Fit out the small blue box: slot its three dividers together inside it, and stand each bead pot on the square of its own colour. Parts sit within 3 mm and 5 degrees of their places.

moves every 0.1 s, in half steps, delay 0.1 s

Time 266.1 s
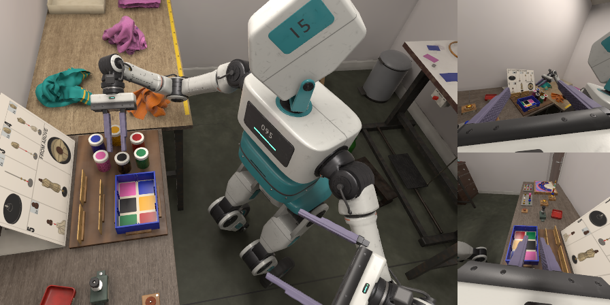C552 R437712405513560421401505488030e477718491 L548651316415507553546460579128e628713306

R436570456520490512500e466478448
R448562460516494510500e474482452
R464556464512496508500e486492460
R476556462
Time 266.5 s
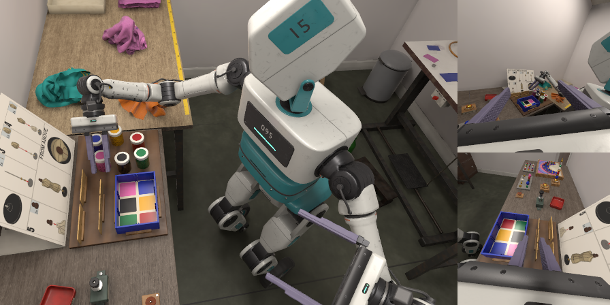C552 R426727396514570430402501481030e471714481 L548651316415507553546460579128e628713306

R486556460502502502500
R496550462
R502542470
R502524482
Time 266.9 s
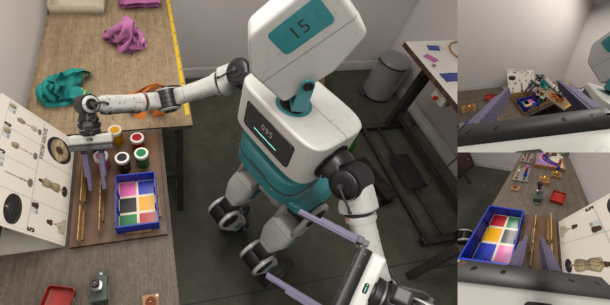C552 R425738388513571431402500481030e472717476 L548651316415507553546460579128e628713306

hold
hold
hold
hold
R502510490
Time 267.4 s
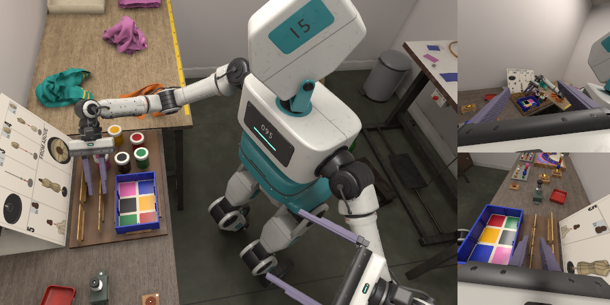C552 R424739387513571431402500482030e472717475 L548651316415507553546460579128e628713306

R504520480
R506526474500498500500
R506526474
R504522474
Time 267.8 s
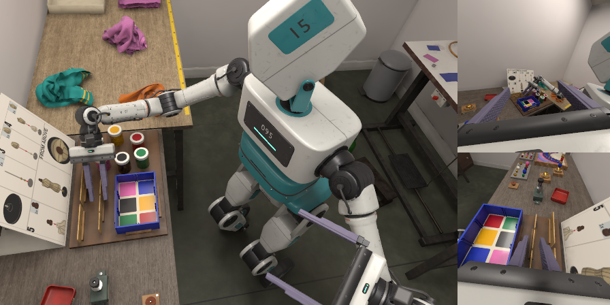C552 R425744382514571431402500481030e473719472 L548651316415507553546460579128e628713306

R504518478
R502510488
hold
hold
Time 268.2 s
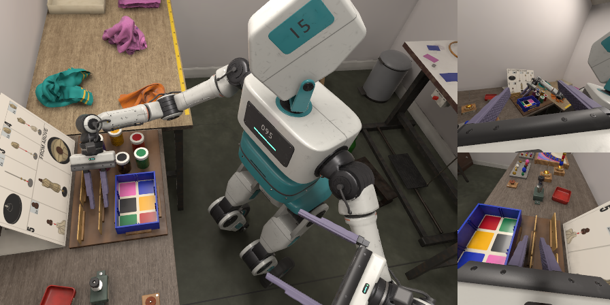C552 R426747379514571431402500481030e474719470 L548651316415507553546460579128e628713306

R500500500500500500470
hold
hold
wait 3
R498498500
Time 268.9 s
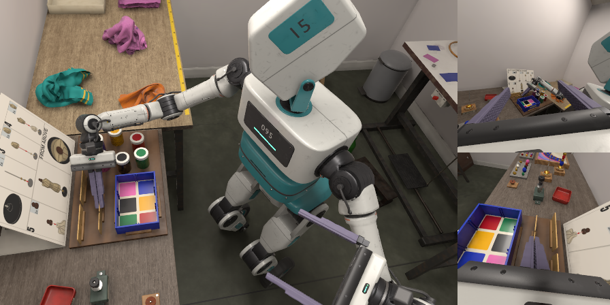C552 R426747379514571431402500481002e473719470 L548651316415507553546460579128e628713306

R500480500
R500458500
R502434500e486482492
R510422502e486480492
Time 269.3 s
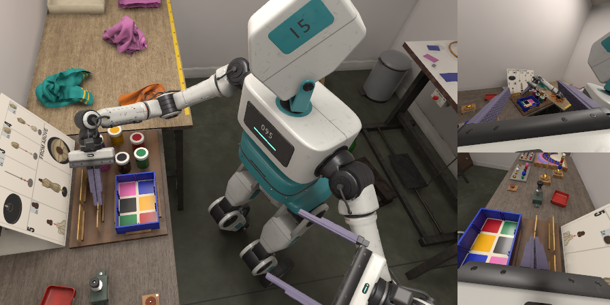C552 R426738379513571431402500481002e472717470 L548651316415507553546460579128e628713306

R538434508502500500500e496494508
R568456514504500500500
R586480517506500500500
R590494517506500500500
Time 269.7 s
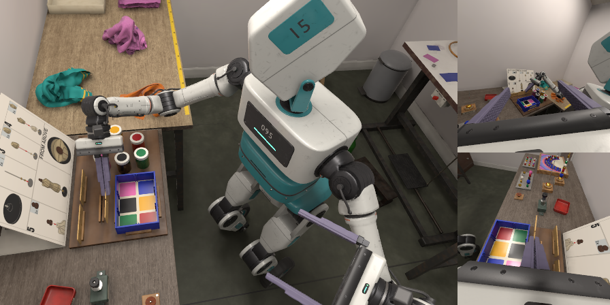C552 R439727382512573433402499482002e473718474 L548651316415507553546460579128e628713306

R582504517506498500500
R568508514
R542520508502498498500
R520528504e518518508
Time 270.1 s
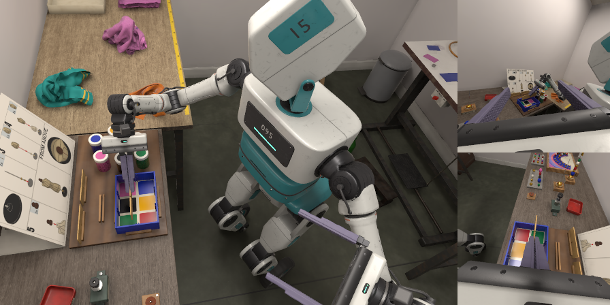C552 R453729384512575435402499481002e477722480 L548651316415507553546460579128e628713306

R506520502
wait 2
R500500500
hold
R500504500
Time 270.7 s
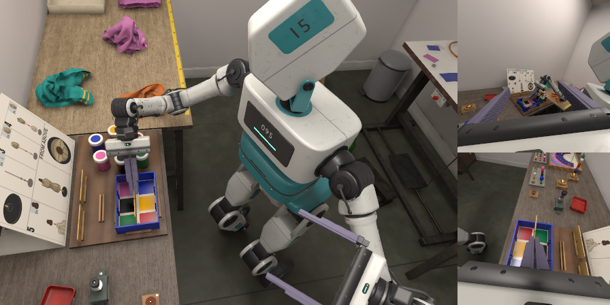C552 R454732385513575435402500481002e478724481 L548651316415507553546460579128e628713306

R502510500
R502512500
R502510500
R500510498
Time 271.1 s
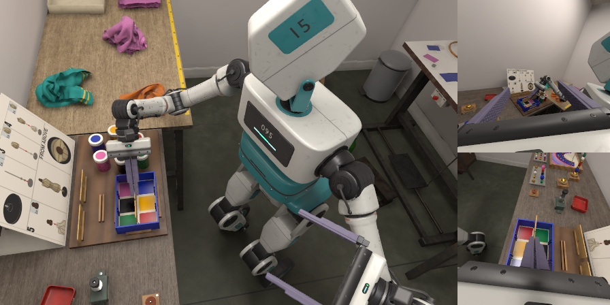C552 R455734385513575435402500481002e479724481 L548651316415507553546460579128e628713306

R500510496
R500510496
R500510498
R502510500
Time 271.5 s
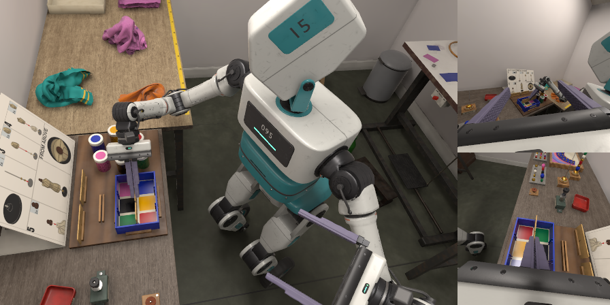C552 R454736384513575435402500481002e480725481 L548651316415507553546460579128e628713306

R502510500496500500500
R500510502494500498500
R500510502494500498500
R498510502494500498500
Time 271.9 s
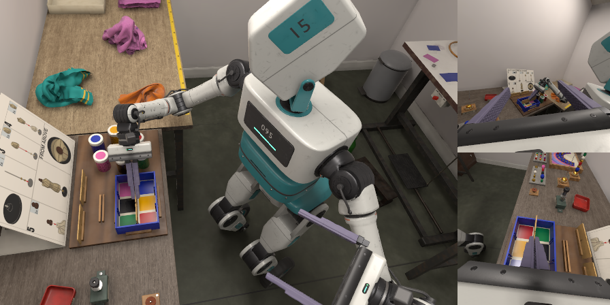C552 R455738384513573433402500481002e482727483 L548651316415507553546460579128e628713306

R498508502
R500510502498500500500
R500510500
R500510500
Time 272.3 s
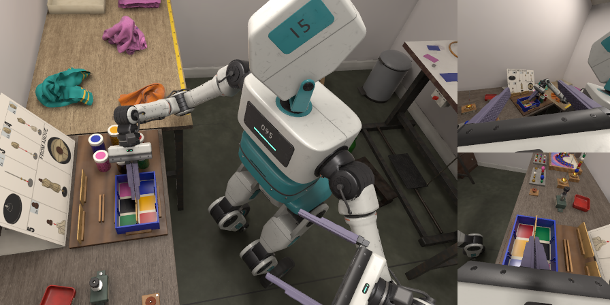C552 R454740384513571431402500481002e484728485 L548651316415507553546460579128e628713306

R500512500
R500512500
R500512500
R500512500
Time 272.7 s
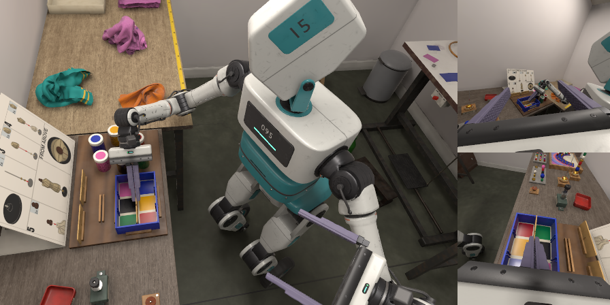C552 R454743385514571431402500481002e485729485 L548651316415507553546460579128e628713306

R500510500
R500510500
R500512500
hold
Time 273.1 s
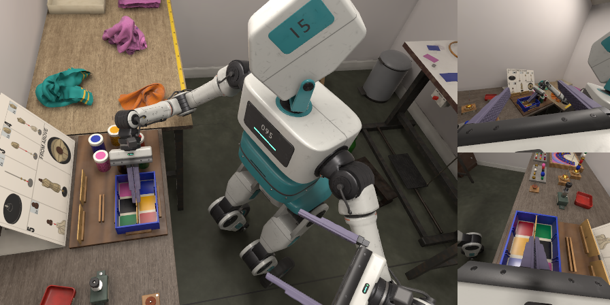C552 R454746384513571431402500481002e486729486 L548651316415507553546460579128e628713306

R500504500
hold
hold
R500504502500500500522
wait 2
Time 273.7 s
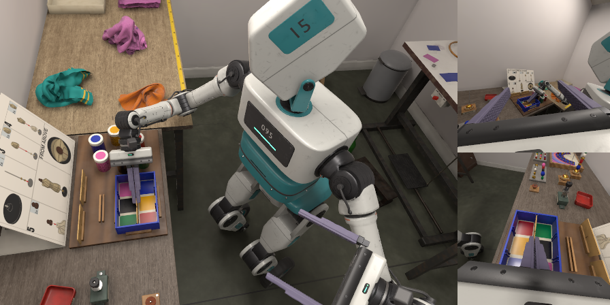C552 R454746385513571431402500481012e486730486 L548651316415507553546460579128e628713306

R500500500
R500492500
R498470508e492494496
R490448512500500500506
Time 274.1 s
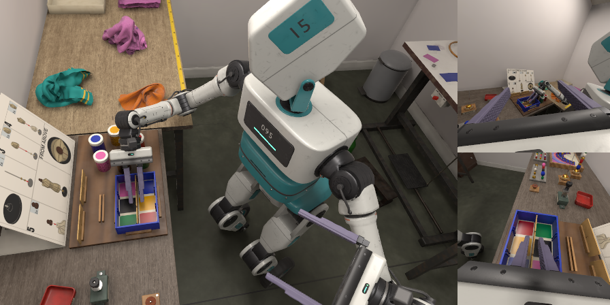C552 R454743385513571431402500481024e485729486 L548651316415507553546460579128e628713306

R470440498
R446448480498500498500
R428474462
R418496451496500500500
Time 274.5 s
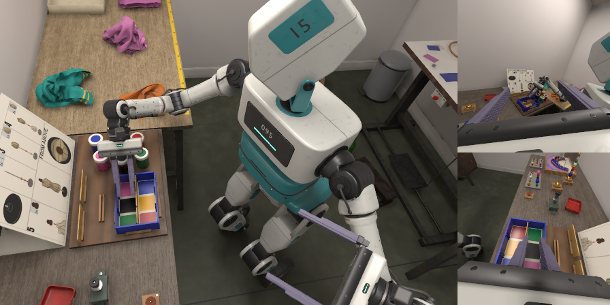C552 R443733382514570430402501481030e477722478 L548651316415507553546460579128e628713306

R414506445e470472430
R414508445496502500500e472466424
R414508445e474456426
R420510447496502502500e474450428
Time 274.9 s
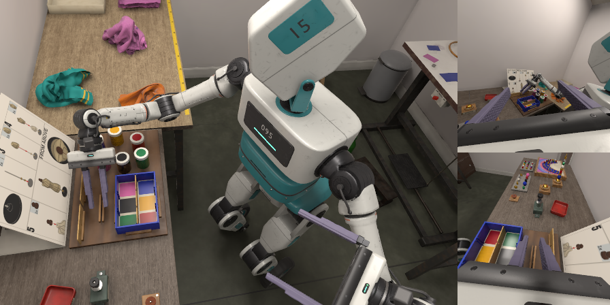C552 R425734370515568429402501481030e470714462 L548651316415507553546460579128e628713306

R438516452
R460524460
R478532466
R490540468
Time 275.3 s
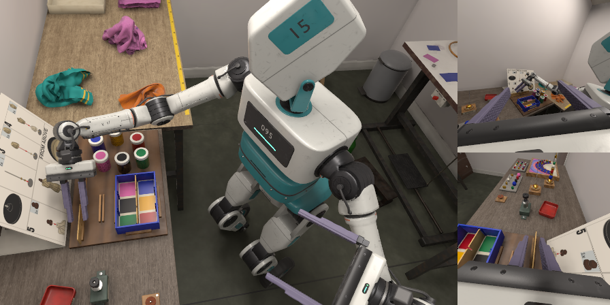C552 R415739361515567428402501481030e467706450 L548651316415507553546460579128e628713306

R498540472
R502532478
R502518488
hold
